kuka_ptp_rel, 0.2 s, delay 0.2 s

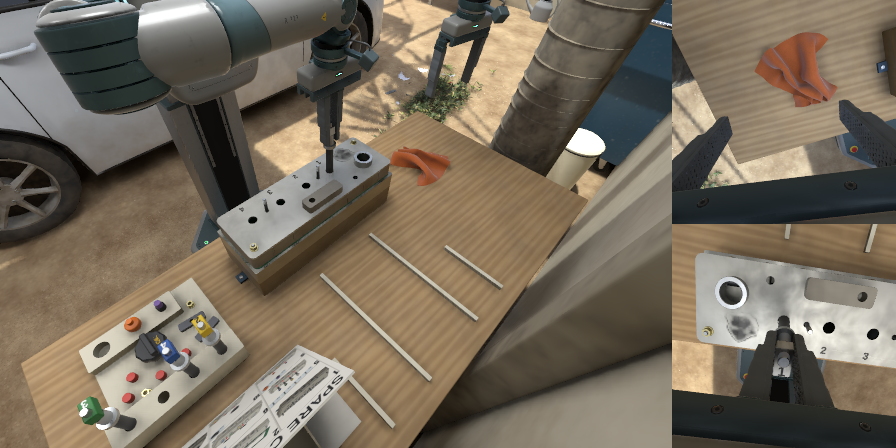R joints 105 11 -93 107 104 -86 96, 487 53 1039, 0 0 -100, 0 -100 0, 18. L joints 101 68 -89 105 96 -99 27, 544 448 1039, 0 0 -100, -18 -98 0, 128. Torso joints 693. Base. Camera 918 -356 1482, -43 43 -79, 70 72 1

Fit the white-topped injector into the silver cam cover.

R: PTP_REL {A1 -0.77, A2 -0.01, A3 -0.56, A4 0.26, A5 -0.95, A6 0.49, A7 0.23}
R: GRIP(0.4)
